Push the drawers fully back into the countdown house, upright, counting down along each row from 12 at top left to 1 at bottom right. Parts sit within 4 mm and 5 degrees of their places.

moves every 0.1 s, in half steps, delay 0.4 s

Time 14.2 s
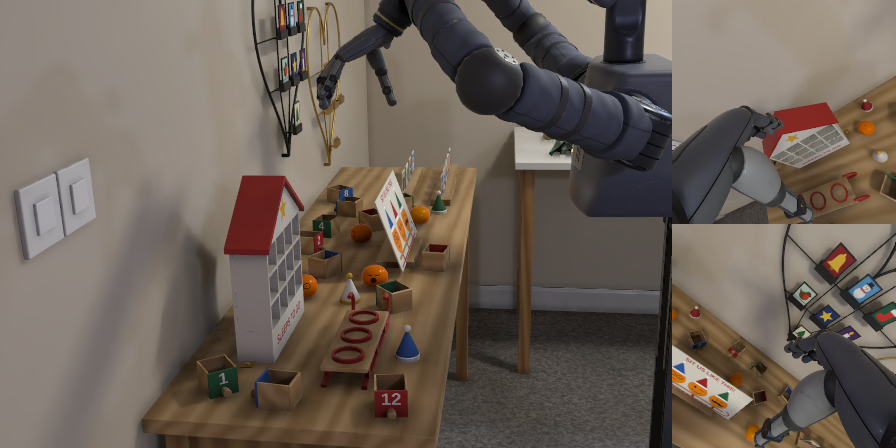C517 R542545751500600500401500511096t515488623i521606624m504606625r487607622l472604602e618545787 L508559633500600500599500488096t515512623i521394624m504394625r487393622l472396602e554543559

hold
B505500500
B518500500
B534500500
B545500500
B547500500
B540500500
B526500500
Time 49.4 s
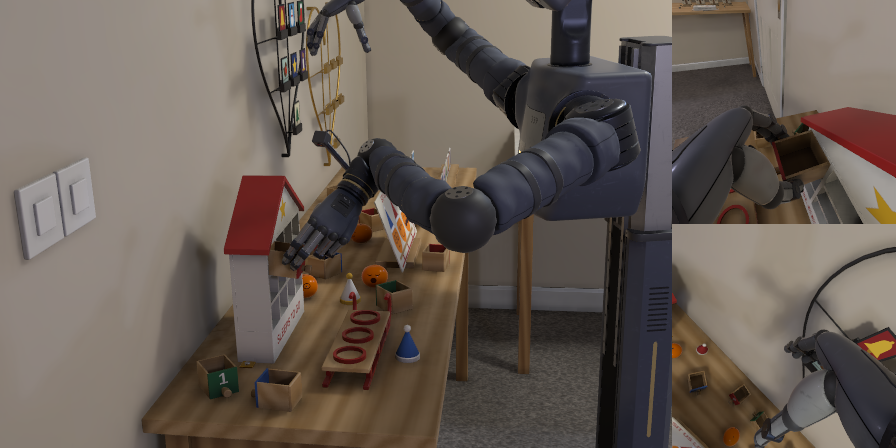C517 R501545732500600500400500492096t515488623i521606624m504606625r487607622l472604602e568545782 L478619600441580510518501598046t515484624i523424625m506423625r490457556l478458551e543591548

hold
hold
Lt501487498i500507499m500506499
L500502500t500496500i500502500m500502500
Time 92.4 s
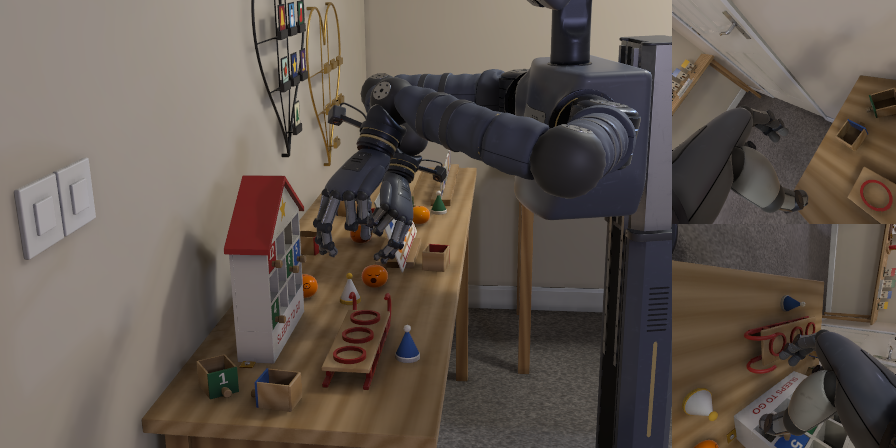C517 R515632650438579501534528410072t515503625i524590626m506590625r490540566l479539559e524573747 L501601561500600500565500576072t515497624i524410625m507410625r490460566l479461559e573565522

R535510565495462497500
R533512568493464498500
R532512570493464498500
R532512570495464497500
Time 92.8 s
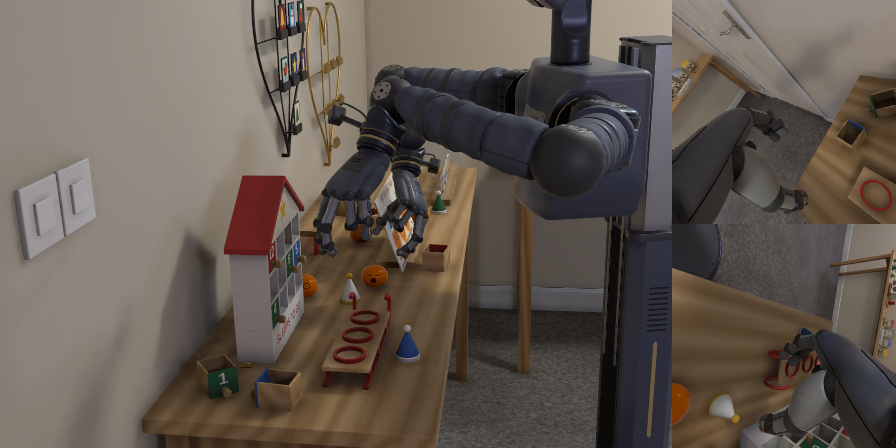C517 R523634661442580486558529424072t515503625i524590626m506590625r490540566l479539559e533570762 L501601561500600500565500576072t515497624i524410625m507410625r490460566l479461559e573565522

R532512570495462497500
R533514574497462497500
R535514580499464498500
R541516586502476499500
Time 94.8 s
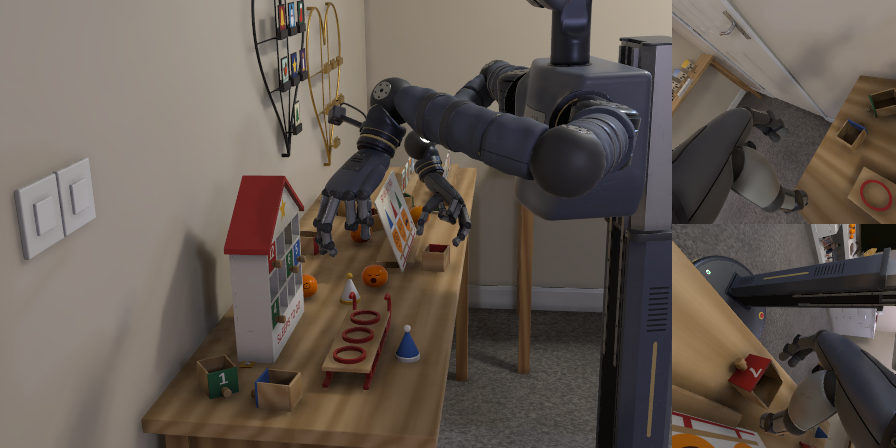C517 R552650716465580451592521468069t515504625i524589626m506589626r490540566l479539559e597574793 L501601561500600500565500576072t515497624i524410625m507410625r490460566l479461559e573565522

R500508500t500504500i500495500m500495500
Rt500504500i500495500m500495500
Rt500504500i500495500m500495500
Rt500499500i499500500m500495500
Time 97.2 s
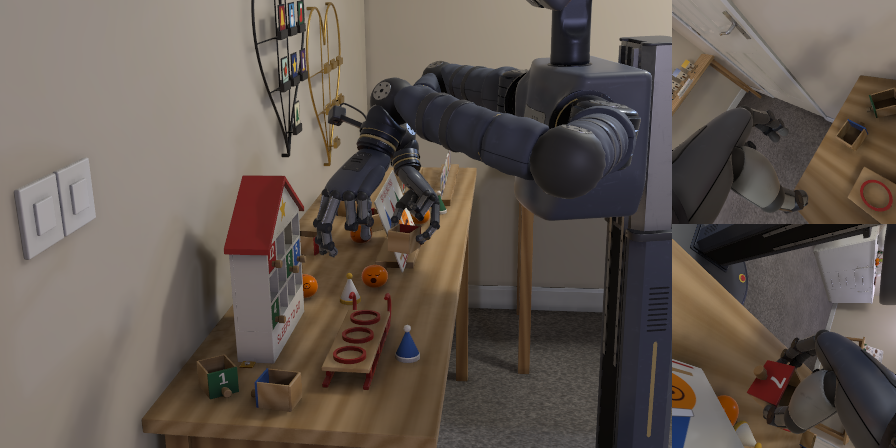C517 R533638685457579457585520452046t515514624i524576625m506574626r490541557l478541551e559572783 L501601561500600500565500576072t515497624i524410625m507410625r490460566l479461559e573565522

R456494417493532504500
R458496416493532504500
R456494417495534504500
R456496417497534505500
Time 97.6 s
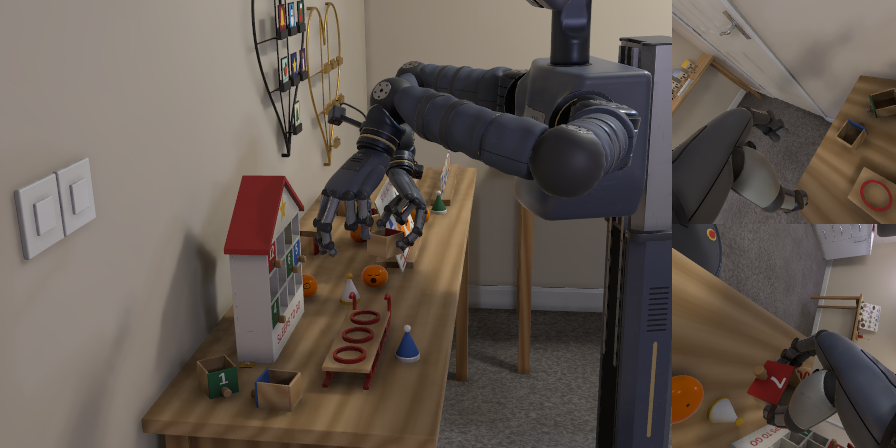C517 R523635668447577465571518432046t515514624i524576625m506574626r490542556l478542551e542570772 L501601561500600500565500576072t515497624i524410625m507410625r490460566l479461559e573565522

R456498417499534504500
R457500421501534504500
R458500424501536504500e465522396
R460500430502536501500
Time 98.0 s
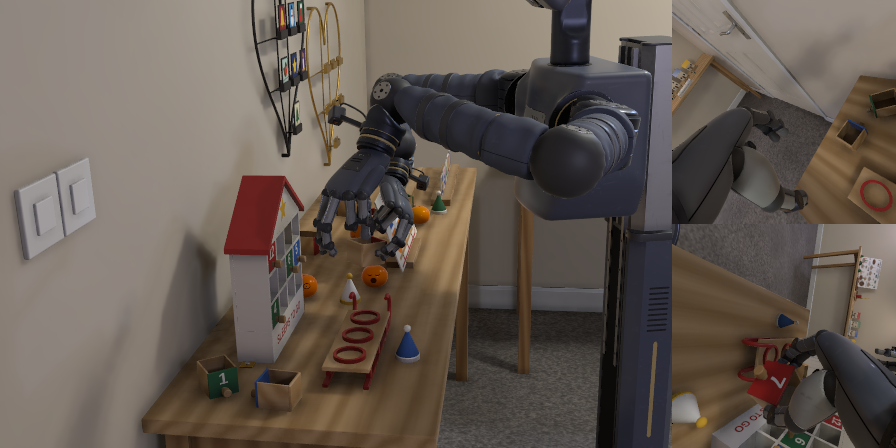C517 R514633650438575476553516416046t515514624i524576625m506574626r490542556l478542551e528576755 L501601561500600500565500576072t515497624i524410625m507410625r490460566l479461559e573565522

R461498434504536501500
R461500442504536501500
R461500449502534501500
R460500459502536501500t502519497r500501499
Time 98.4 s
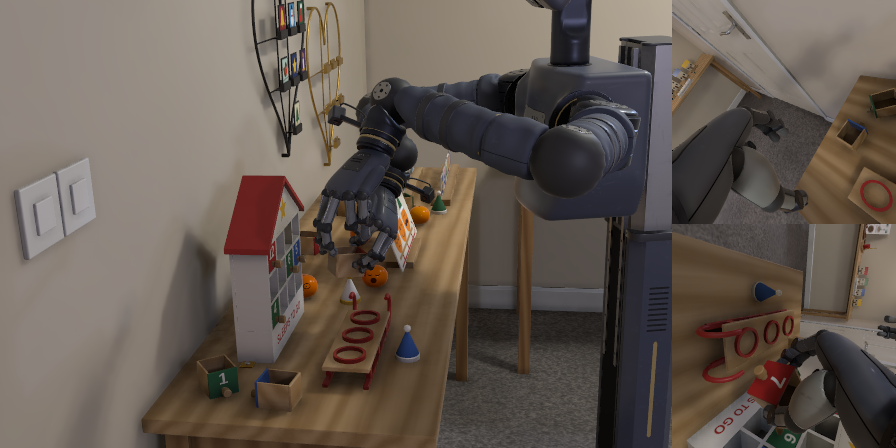C517 R505633632433574492530517406046t515514624i524576625m506574626r490542556l478542551e519583733 L501601561500600500565500576072t515497624i524410625m507410625r490460566l479461559e573565522

R458498468502534501500
R458498483501526502500
R463500494501516502500
R477500500501508502500
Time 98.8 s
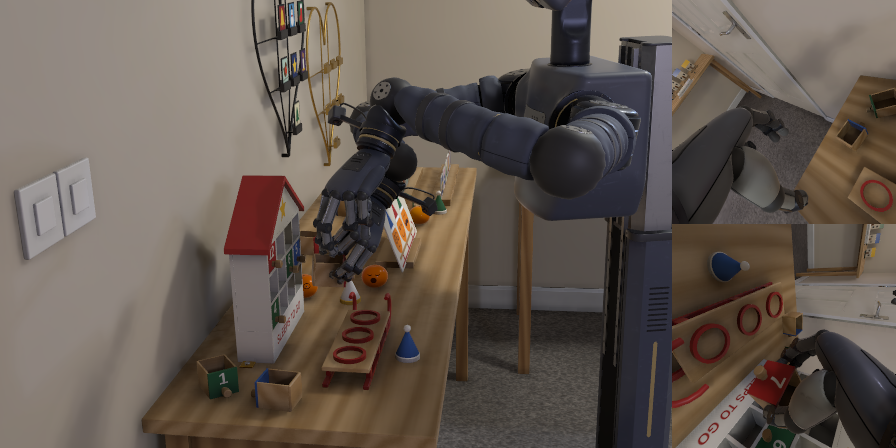C517 R495632618434573514500520402046t515514624i524576625m506574626r490542556l478542551e516585713 L501601561500600500565500576072t515497624i524410625m507410625r490460566l479461559e573565522

hold
hold
hold
R494502500496500501500
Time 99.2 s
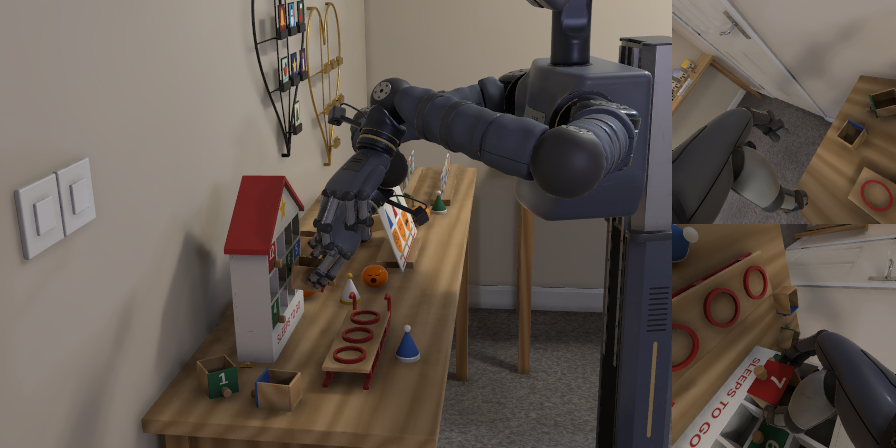C517 R487632613438573528481521404046t516514624i524576625m506574626r490543556l478542551e516585702 L501601561500600500565500576072t515497624i524410625m507410625r490460566l479461559e573565522

R486502502495498504500
R478506504
R476506504498500499500
R478500504497500490500
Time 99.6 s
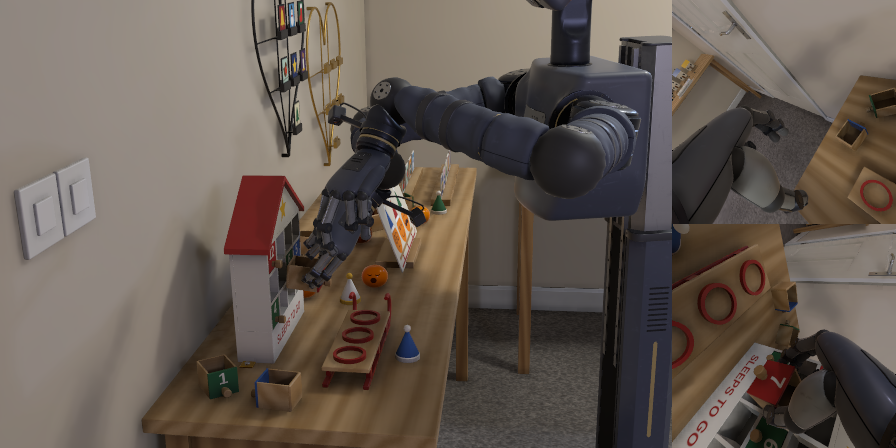C517 R486632613437572529480520404046t516514624i524576625m506574626r490543556l478542551e516585702 L501601561500600500565500576072t515497624i524410625m507410625r490460566l479461559e573565522

R478492504498500484500
R476490504498500484500
R478492504497500488500e498486507
R487496504e498490501
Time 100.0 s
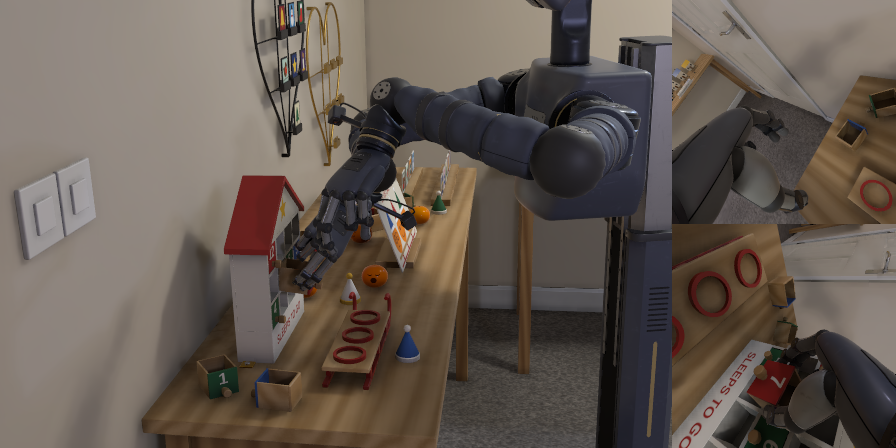C517 R481633614438574527480518404046t516514624i524576625m506574626r490543556l478542551e516586704 L501601561500600500565500576072t515497624i524410625m507410625r490460566l479461559e573565522

R496498501499500498500
hold
hold
R500500500t501514498i500493499m499493498
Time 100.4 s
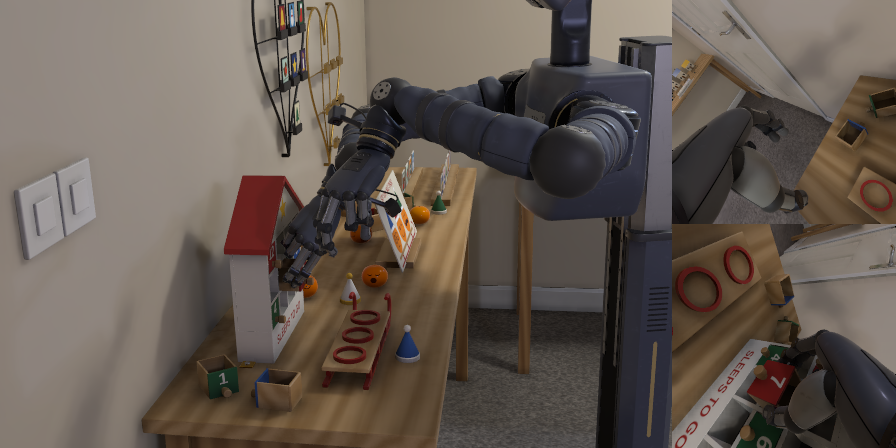C517 R477632615445580525482518403046t516514624i524576625m506574626r490543556l478542551e516584705 L501601561500600500565500576072t515497624i524410625m507410625r490460566l479461559e573565522

R498500501t500505500i500498500m500498500
Rt500499500i500501500m500501500
R502500501t500498500i500502500m500502500
R504500501t500497500i500503500m500503500
R510500499t500496500i500504500m500504500
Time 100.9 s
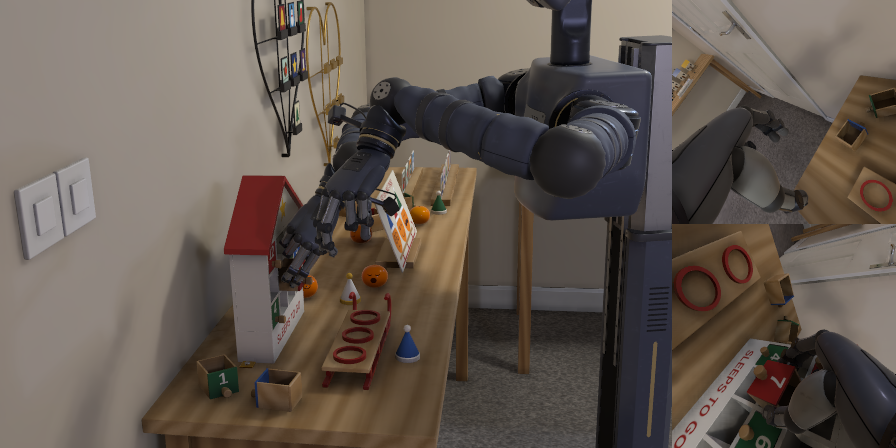C517 R476632615446580525482518403047t516513624i524576626m506574626r490543556l478542551e516584705 L501601561500600500565500576072t515497624i524410625m507410625r490460566l479461559e573565522

R528500496501500504500t500490500i500512500m500514500r500498504l500498504
R546500495502500508500t500493500r500499504l500499503
R551498505501500510500r500498507l501498506
R542496517501500512500t499499500m500503499
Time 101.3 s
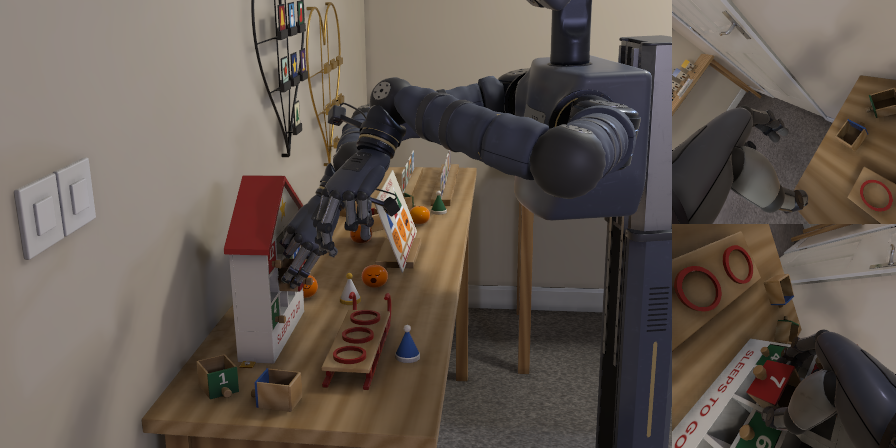C517 R477632615446580525482518403052t516511625i524579626m506577626r490543556l478542551e516584705 L501601561500600500565500576072t515497624i524410625m507410625r490460566l479461559e573565522

R524496533503502512500r500500504l500500503
R507496540503502510500r500500502l500500502
R484498533502500508500r500500502l500500502
R467498524
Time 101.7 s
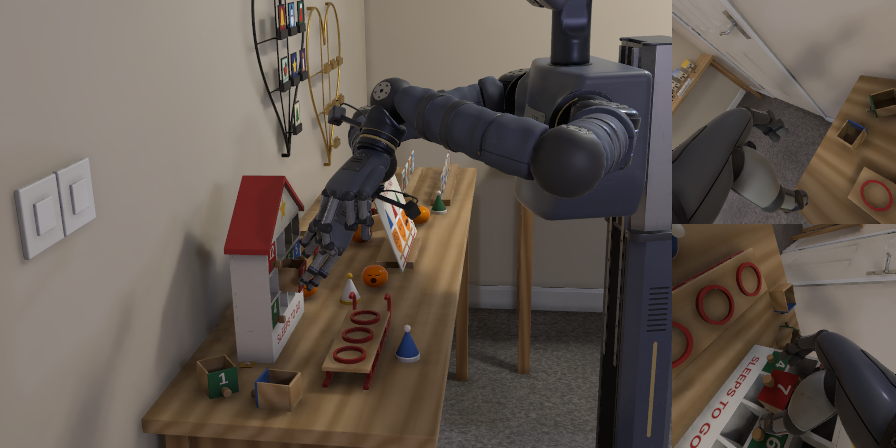C517 R486631615441576526481518403072t516503625i524590626m506590626r490541561l479540556e516585705 L501601561500600500565500576072t515497624i524410625m507410625r490460566l479461559e573565522

R457498516r500500502
R455498510e498488509
R465498508
R478498504
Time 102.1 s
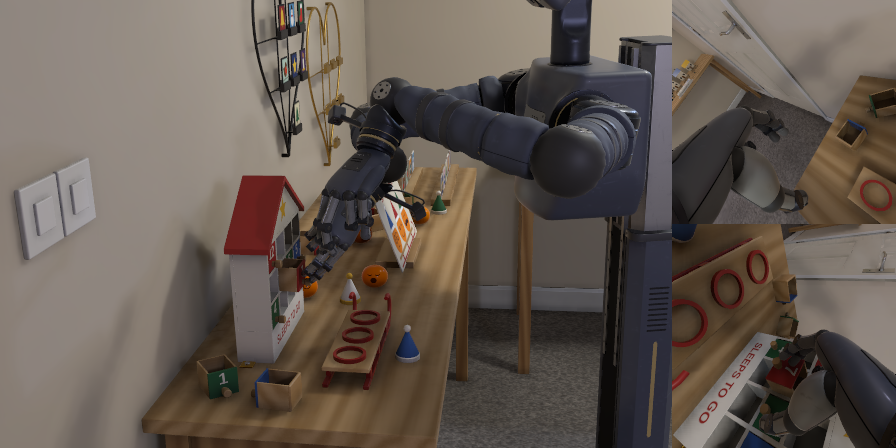C517 R485631622436572527479518404072t515503625i524590626m506590625r490541565l478539559e516585711 L501601561500600500565500576072t515497624i524410625m507410625r490460566l479461559e573565522

hold
R496500501
hold
hold
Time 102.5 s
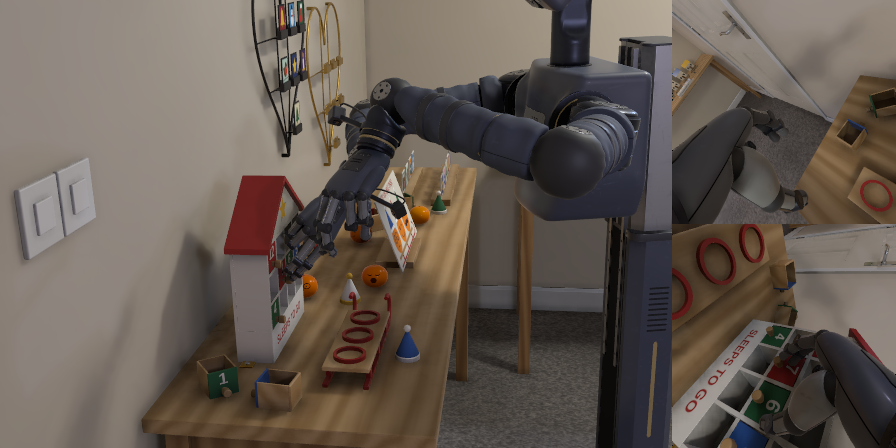C517 R477630625436572527479518404073t515503625i524590626m506590625r490541566l479539559e516583714 L501601561500600500565500576072t515497624i524410625m507410625r490460566l479461559e573565522

R522498498 L486488502503504503500
R546496493m499501501 L470480504506508507500
R558492492498498499500 L448502508510514512500
R554484500496496495500 L428534512514518515500
R546462516493490490500 L418554512514516513500
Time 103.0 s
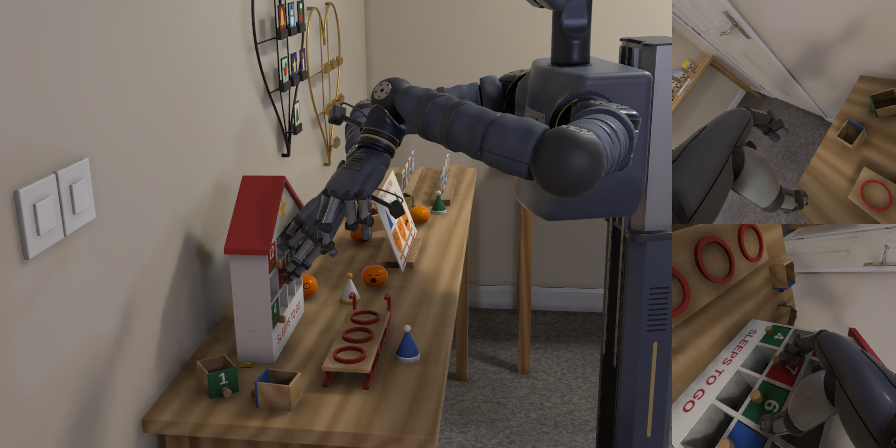C517 R477630624436572527480518404072t515503625i524590626m507590625r490541566l479539559e516583714 L501601561500600500565500576072t515497624i524410625m507410625r490460566l479461559e573565522

R538440531487486483500 L418564512511514511500
R525426545486484481500e507462579 L421568514511514511500e474524511
R514418552489484482500 L423570513511514511500e473524514
R508414552489486482500 L425572513511512511500
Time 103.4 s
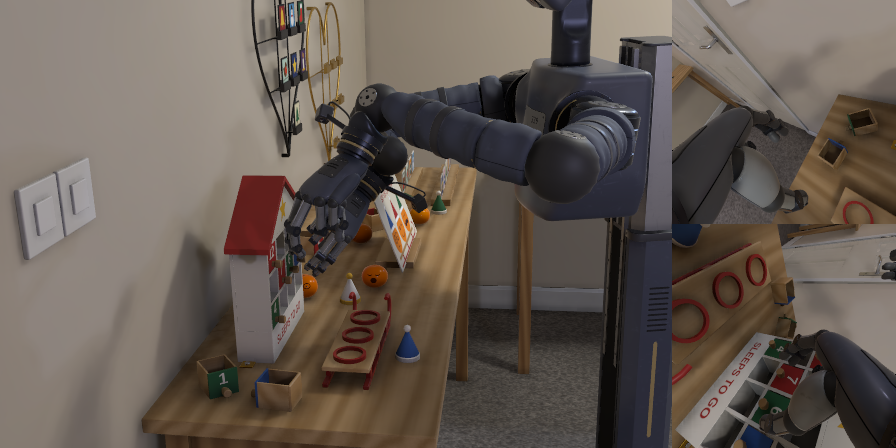C517 R489627624437574524482516403073t515503625i524590626m506591626r490541566l479539559e516583714 L488603563492599509573499568072t515497624i524410625m507410625r490460566l479461559e571567523

R506416550488486480500 L426576510511512511500
R508416550490486480500 L426578510513512509500
R510420549491486482500 L428580512513514509500
R511434540494490487500 L434582510515514510500
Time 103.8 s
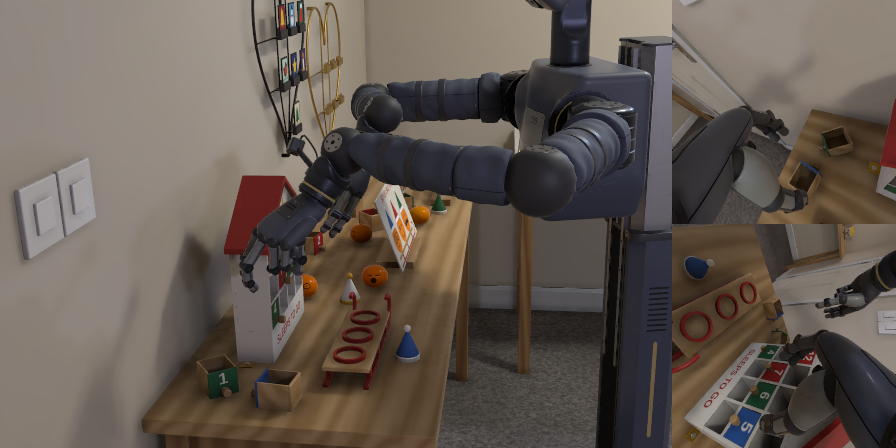C517 R494611633445583509496508400073t515503625i524590626m506591626r490541566l479539559e517576729 L470618566486597519580499560072t515497624i524410625m507410625r490460566l479461559e565572526

R509452526498494492500 L441584506515514510500e475538528
R505474511499498498500 L461572502511510509500
L480556501505506505500
L492532500
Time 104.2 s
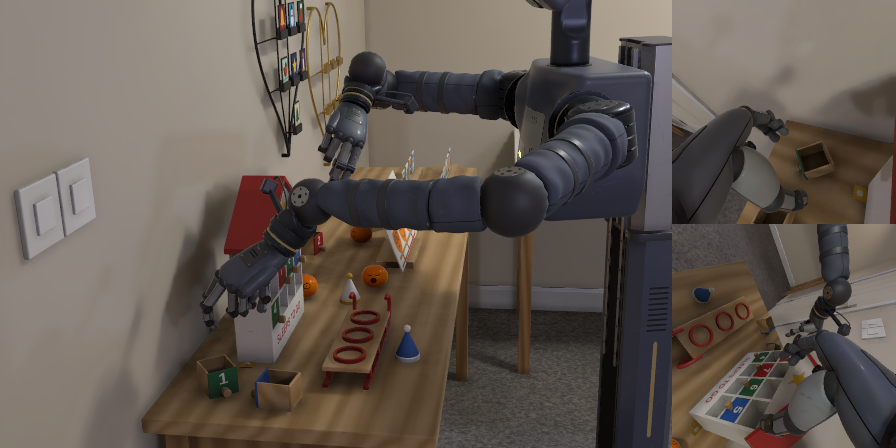C517 R497594643456590498506501400073t515503625i524590626m506591626r490541566l479539559e522570743 L454634569483594530585499552072t515497624i524410625m507410625r490460566l479461559e558580532

L498510501501500502500
hold
hold
L500516500t500495500i500504500m500504500
